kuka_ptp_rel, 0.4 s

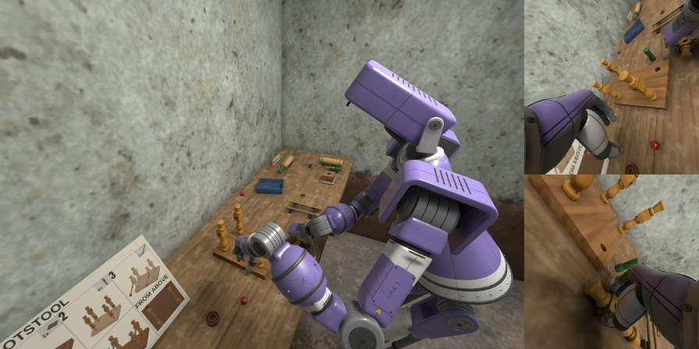R joints 43 7 -61 98 -23 -102 48, 416 -26 781, -2 -42 -91, 100 -5 0, 27, tips 15 26 124, 24 68 126, 6 68 125, -10 40 64. L joints 37 36 7 115 48 -87 -35, 494 312 953, 21 23 -95, -74 68 0, 41, tips 15 -19 124, 23 -75 125, 7 -75 125, -10 -40 66. Torso joints 457. Base. Camera 191 734 1583, 41 -77 -50, -89 -45 -4

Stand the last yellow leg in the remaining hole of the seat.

R: PTP_REL {A1 1.12, A2 0.29, A3 -0.34, A4 2.14, A5 0.97, A6 -2.40, A7 -0.61}
R: GRIP(11.6)
R: SET_thumb({thumb_x 0.4, thumb_y 2.5, thumb_z -2.0})
R: SET_index({index_x 0.4, index_y -2.5, index_z -2.1})
R: SET_middle({middle_x -0.1, middle_y -2.6, middle_z -1.1})
R: SET_ring({ring_x 0.0, ring_y 0.1, ring_z -2.8})
L: PTP_REL {A1 -0.05, A2 -0.02, A3 -0.03, A4 -0.05, A5 -0.03, A6 0.05, A7 -0.03}
L: GRIP(41.4)
